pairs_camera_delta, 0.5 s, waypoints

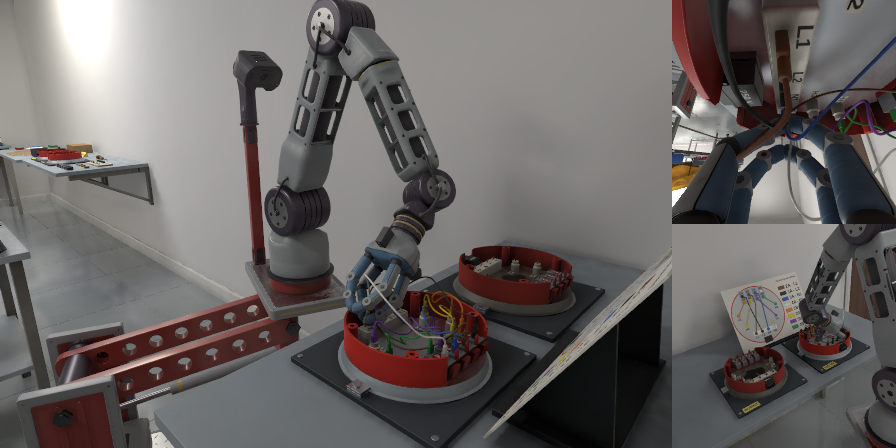R 43 142 732, -51 79 -34, 70 15 -70, 0, tips 17 -4 144, 18 10 147, -18 4 146, -18 -5 146. Base. Camera 414, -2 -96 -27

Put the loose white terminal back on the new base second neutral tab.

position x=-2 y=+1 z=+2 rotation rx=-1.9 ry=-2.4 rz=-2.5 thumb thumb_x=+1 thumb_y=+37 thumb_z=-30 index index_x=+0 index_y=-55 index_z=-56 middle middle_x=+0 middle_y=-21 middle_z=-18 ring ring_x=+0 ring_y=+20 ring_z=-17 | base forward=+0 left=+0 turn_left=+0.0
